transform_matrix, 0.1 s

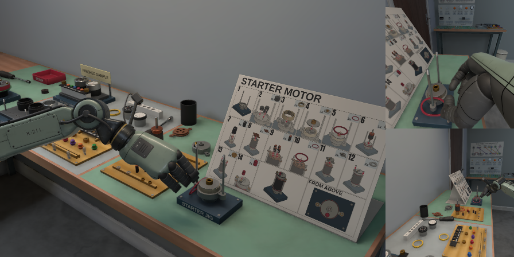R 660 97 82, 51 34 -79, 69 -71 14, 3, tips 22 40 128, 24 73 130, 8 53 89, -13 48 80. Base. Camera 764 -689 580, -10 90 -42, 99 11 -1
matrix: 0.515 0.691 0.506 0.660 0.618 -0.709 0.339 0.097 0.594 0.138 -0.793 0.082; gripper: 0.003; thumb: 0.022 0.040 0.128; index: 0.024 0.073 0.130; middle: 0.008 0.053 0.089; ring: -0.013 0.048 0.080
base: 0.000 0.000 0.000

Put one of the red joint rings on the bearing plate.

matrix: 0.581 0.583 0.568 0.657 0.524 -0.802 0.287 0.097 0.623 0.131 -0.771 0.069; thumb: 0.023 0.040 0.129; middle: 0.008 0.053 0.090; ring: -0.013 0.049 0.079
base: 0.000 0.000 -0.001
